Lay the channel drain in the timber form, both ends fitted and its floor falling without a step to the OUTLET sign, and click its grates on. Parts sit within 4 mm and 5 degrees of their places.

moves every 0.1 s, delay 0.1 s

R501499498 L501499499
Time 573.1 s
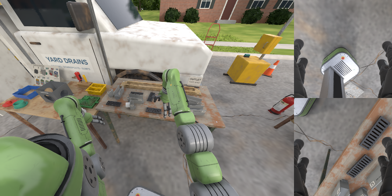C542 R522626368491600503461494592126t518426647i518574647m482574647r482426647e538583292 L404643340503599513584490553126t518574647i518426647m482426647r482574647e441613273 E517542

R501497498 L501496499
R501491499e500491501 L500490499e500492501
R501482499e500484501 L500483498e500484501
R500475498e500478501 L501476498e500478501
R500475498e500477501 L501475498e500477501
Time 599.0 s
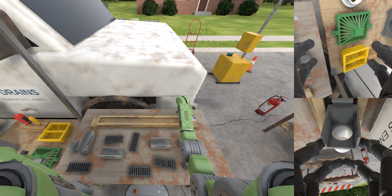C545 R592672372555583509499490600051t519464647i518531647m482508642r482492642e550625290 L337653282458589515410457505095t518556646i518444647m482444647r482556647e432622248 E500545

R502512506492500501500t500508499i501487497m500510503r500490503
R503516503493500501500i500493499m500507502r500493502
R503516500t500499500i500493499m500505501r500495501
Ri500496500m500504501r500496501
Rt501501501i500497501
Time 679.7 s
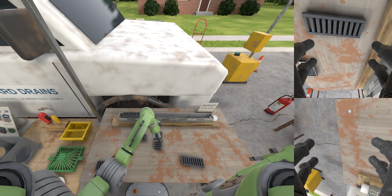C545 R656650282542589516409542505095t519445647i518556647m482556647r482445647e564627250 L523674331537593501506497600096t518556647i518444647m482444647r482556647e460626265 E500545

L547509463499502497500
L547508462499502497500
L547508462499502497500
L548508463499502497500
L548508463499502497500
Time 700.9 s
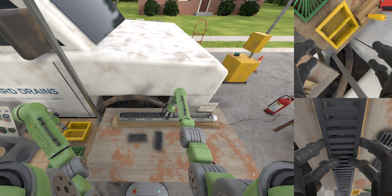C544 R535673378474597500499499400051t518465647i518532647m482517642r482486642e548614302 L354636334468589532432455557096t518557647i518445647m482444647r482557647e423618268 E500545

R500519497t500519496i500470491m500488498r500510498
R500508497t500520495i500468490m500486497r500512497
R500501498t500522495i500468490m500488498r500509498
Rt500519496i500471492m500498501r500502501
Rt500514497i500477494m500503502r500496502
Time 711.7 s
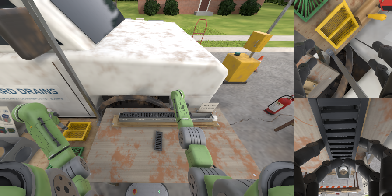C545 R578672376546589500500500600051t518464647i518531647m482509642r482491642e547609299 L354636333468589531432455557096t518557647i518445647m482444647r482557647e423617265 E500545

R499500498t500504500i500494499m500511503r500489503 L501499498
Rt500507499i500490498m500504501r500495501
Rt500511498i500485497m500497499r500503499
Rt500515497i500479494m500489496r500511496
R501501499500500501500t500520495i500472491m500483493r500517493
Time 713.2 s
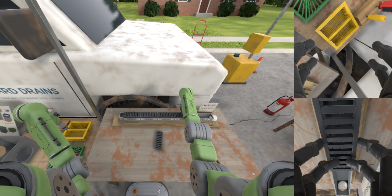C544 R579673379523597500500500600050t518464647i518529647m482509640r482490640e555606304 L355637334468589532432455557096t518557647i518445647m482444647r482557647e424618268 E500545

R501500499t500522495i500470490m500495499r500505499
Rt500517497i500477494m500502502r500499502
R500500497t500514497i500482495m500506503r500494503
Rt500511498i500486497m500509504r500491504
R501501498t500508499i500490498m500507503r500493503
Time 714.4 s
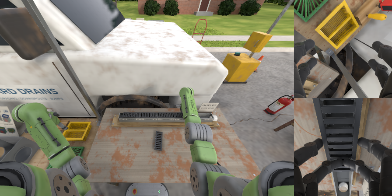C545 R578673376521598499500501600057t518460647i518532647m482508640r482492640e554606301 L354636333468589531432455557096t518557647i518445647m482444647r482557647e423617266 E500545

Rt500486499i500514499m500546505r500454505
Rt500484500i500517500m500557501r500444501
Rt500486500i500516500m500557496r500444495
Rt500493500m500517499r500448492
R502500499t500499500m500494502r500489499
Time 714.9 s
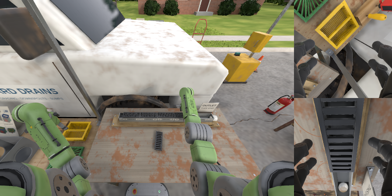C545 R578674376521598498500502600097t518439647i518552647m482570643r482433643e554606301 L354637332468589531432455557096t518557647i518445647m482444647r482557647e423617265 E500545

Rt500503500m500484504r500514505
Rt500504500r500522507
Rt500504500r500517504
hold
hold
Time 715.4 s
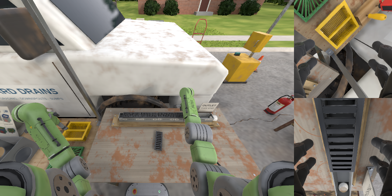C545 R578673376521598499500501600096t518444647i518556647m482557646r482443646e554606301 L354636332468589531432455557096t518557647i518445647m482444647r482557647e423617265 E500545

R500498499
R498490497501498500500
R494483493502495501500
R484483484504489501500
R474487475507482501500
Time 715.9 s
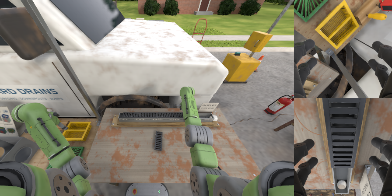C545 R576669374520598502494499600096t518444647i518556647m482557646r482444646e553606298 L354636332468589531432455557096t518557647i518445647m482444647r482557647e423617265 E500545

R467496469509477500500
R465503466510474498500
R464508466509473497500
R463510466508474496500
R462511466506474495500
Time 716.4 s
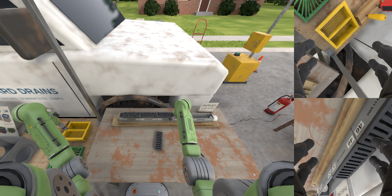C545 R556669357516594529447483583096t518444647i518556647m482557646r482444646e546621263 L354636333468589531432455557096t518557647i518445647m482444647r482557647e423617266 E500545

R462510466504474495500
R462510465503474494500
R462511465501474493500
R462511465499474493500
R462511466498475493500
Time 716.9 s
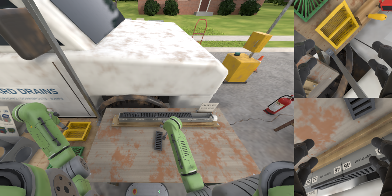C545 R536674341511591540415488551096t518444647i518556647m482557646r482444646e546624243 L354637333468589531432455557096t518557647i518445647m482444647r482557647e423617266 E500545

R465513469498476493500
R469515474498479494500
R479517483498486496500
R489516491499492498500
R496510496500496500500
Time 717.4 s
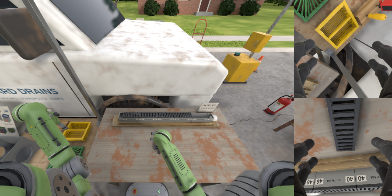C545 R520681328507591541402500518096t518444647i518556647m482557646r482444646e550625234 L354637333468589531432455557096t518557647i518445647m482444647r482557647e423617266 E500545

hold
hold
Re499511502
Re499511502
hold
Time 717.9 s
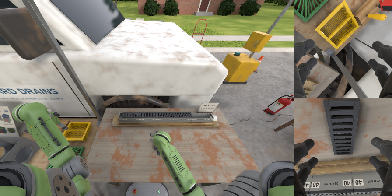C545 R519683328506591541401500515096t518444647i518556647m482557646r482444646e551627233 L354637333468589531432455557096t518557647i518445647m482444647r482557647e423617266 E500545

hold
R501506502i500498500m500497500r500503500
R501512505500500499500t500506500i500492500m500491500r500509500
R502517507t500510500i500488500m500487500r500513500
R502518508t500510500i500488500m500487500r500513500
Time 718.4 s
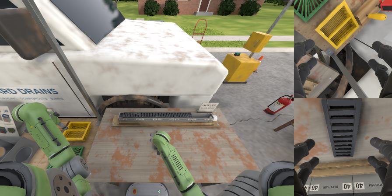C545 R519687330507591541401501515089t518447647i518552647m482552646r482449646e550629235 L354637333468589531432455557096t518557647i518445647m482444647r482557647e423617266 E500545

R502517507t500508500i500488500m500487500r500513500
R502513505t500505500i500488500m500488500r500512500
R502507502t500505500i500488500m500488500r500512500
R501503500t500506500i500490500m500495500r500505500
Rt500509500i500495500m500495500r500505500
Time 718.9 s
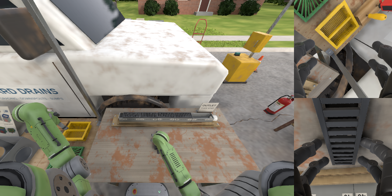C545 R520694333507591541401501515058t518459647i518533647m482533646r482468646e548631237 L354637333468589531432455557096t518557647i518445647m482444647r482557647e423617266 E500545

Rt500512500i500496500m500496500r500503500
Rt500511498i500483496m500482496r500518496
Rt500525493i500460484m500462485r500538485
R501498499t500538484i500444467m500450470r500550470
R502490500t500535487i500449472m500466480r500534480
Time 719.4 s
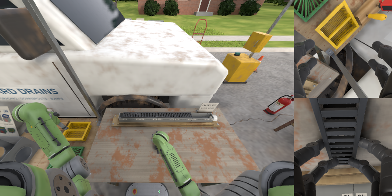C545 R520694333507591540401501515049t518465647i518530646m482505638r482495638e548631237 L354637333468589531432455557096t518557647i518445647m482444647r482557647e423617266 E500545

R504479501500501500500i500452477m500481491r500519491
R511467503500504500500t500528492i500460484m500489497r500511497
R519459507500508501500t500521495i500469490m500497501r500503501
R531459513501513501500t500514497i500477494m500504502r500496502
R541465518501518501500t500511498i500481496m500507503r500493503
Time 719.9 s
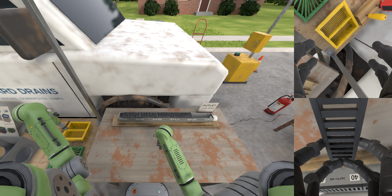C545 R528677337510591540404499527050t518465647i518531647m482507641r482494641e547627239 L354637333468589531432455557096t518557647i518445647m482444647r482557647e423617266 E500545

R547473521500520501500t500509499i500484497m500509504r500491504
R550480522500521501500t500507500i500487498m500510504r500491504
R551486523501522501500t500506499i500488498m500508502r500492502
R552490523502523501500i500489498m500506501r500494501
R552493523502523501500t500509498i500487497m500502500r500498500
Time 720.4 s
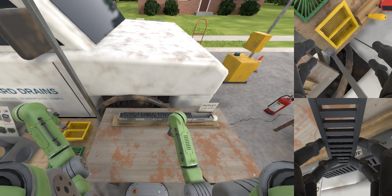C545 R555667348523591534421496562052t518463647i518530647m482518645r482482645e545624251 L354637333468589531432455557096t518557647i518445647m482444647r482557647e423617266 E500545

R552496523502522501500t500513498i500482496m500495499r500505499
R553498523502522501500t500518497i500475493m500487496r500513496
R553500523502523500500t500521495i500470490m500483493r500517493
R553500524502523500500t500519496i500473492m500490496r500510496
R552501524502522500500t500514497i500478494m500501500r500499500
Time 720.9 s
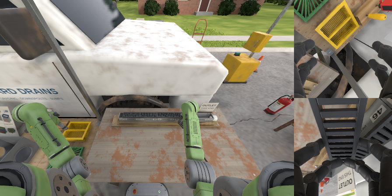C545 R584666361533591525454493588050t518464647i518530647m482507641r482494641e550621270 L354636333468589531432455557096t518557647i518445647m482444647r482557647e423617266 E500545

R552501524502522500500t500511498i500482496m500507503r500493503
R551501523503522500500t500509499i500485497m500510504r500491504
R548500522503521500500t500508499i500488497m500510503r500490503
R543500519502518500500t500507499i500489498m500508502r500492502
R533500514502514499500
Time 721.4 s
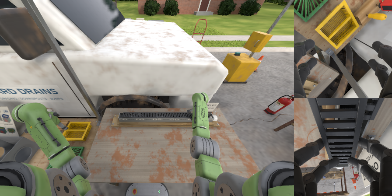C545 R610667373540591513491490599051t518463647i518531647m482518645r482483645e561612291 L354636332468589531432455557096t518557647i518445647m482444647r482557647e423617265 E500545

R521500509502509499500t500511498i500484496m500498499r500502499
R510499504501504499500t500515497i500478494m500490497r500510497
Rt500520495i500471490m500484494r500516494
Rt500519496i500472491m500487496
Rt500516497i500476493m500497499r500503499
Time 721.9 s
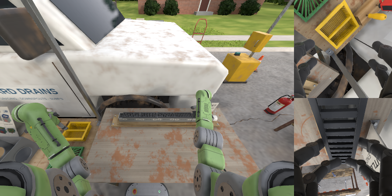C545 R616667375542590510499489599050t518464647i518530647m482507641r482494641e564609296 L354636332468589531432455557096t518557647i518445647m482444647r482557647e423617265 E500545

Rt500513498i500481495m500505503r500494503
Rt500510498i500484496m500509503r500491503
R500500499t500508499i500487497m500510503r500490503
R500500499t500507499i500488498m500509502r500492502
Rt500508499m500504501r500496501
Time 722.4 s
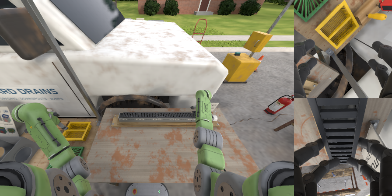C545 R616667375542590511499489599051t518463647i518530647m482515644r482485644e564609296 L354636332468589531432455557096t518557647i518445647m482444647r482557647e423617265 E500545

Rt500512498i500483496m500497499r500503499
Rt500517497i500476493m500489497r500510497
Rt500520496i500472491m500486495r500514495
R499501499500501499500t500518496i500474492m500491497r500509497
R499504499501502497500t500514497i500478494m500501500r500500501
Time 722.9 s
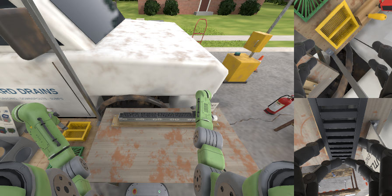C545 R616667376542590510500489599050t518464647i518530647m482507641r482493641e564610296 L354636332468589531432455557096t518557647i518445647m482444647r482557647e423617265 E500545

R499506499501501497500t500511498i500482496m500507503r500493503
R499507498500500498500t500509498i500485496m500509503r500491503
R500505498t500508499i500487497m500509503r500491502
R500502496t500507499i500489498m500508502r500492502
R500501497499500500500t500509499i500487497m500503501r500497501
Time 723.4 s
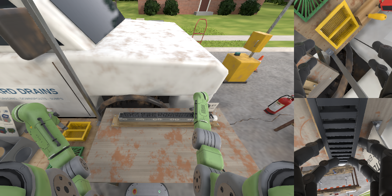C545 R616670375546588510500489599051t518463647i518530647m482516644r482484644e563611295 L354636332468589531432455557096t518557647i518445647m482444647r482557647e423617265 E500545

R500502499495500500500t500512498i500482495m500496499r500504499
R500503502492500500500t500516497i500475492m500489496r500511496
R499503503492500500500m500489496
R499501502494500500500t500514497i500478494m500495498r500505498
R499500500t500512498i500482495m500503501r500497501
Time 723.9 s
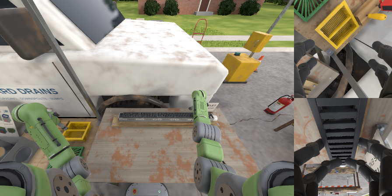C545 R615672376546589501500499600050t518464647i518530647m482509642r482491642e564607301 L354636332468589531432455557096t518557647i518445647m482444647r482557647e423617265 E500545

R499500499t500510499i500485497m500508503r500493503
Rt500509499i500488497m500509503r500491503
R499500499
Rt500512498i500484496m500499500r500499500
Rt500515497i500479495m500493498r500506498
